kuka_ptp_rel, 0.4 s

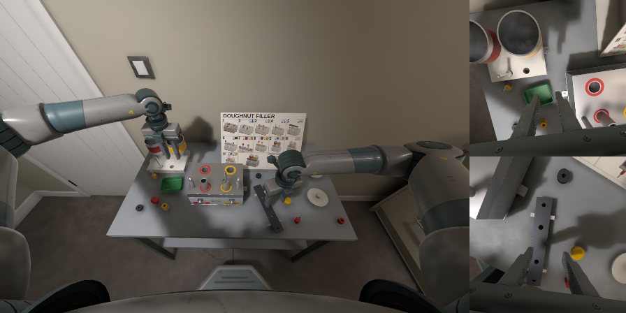R joints 71 43 -98 129 -114 83 -110, 430 -172 70, 0 0 -100, 32 -95 0, 62. L joints 87 48 -94 105 -94 84 -124, 593 273 180, 0 0 -100, -2 -100 0, 34. Torso joints 781. Base. Head 0 49. Camera 134 0 703, 66 0 -75, 0 -100 0

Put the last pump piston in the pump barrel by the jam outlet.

R: PTP_REL {A1 -0.11, A2 -0.02, A3 -0.07, A4 -0.09, A5 -0.15, A6 -0.08, A7 -0.03}
L: PTP_REL {A1 -1.47, A2 2.75, A3 -0.23, A4 -11.26, A5 0.57, A6 -2.16, A7 -13.94}
SET_torso({t1 1.2})
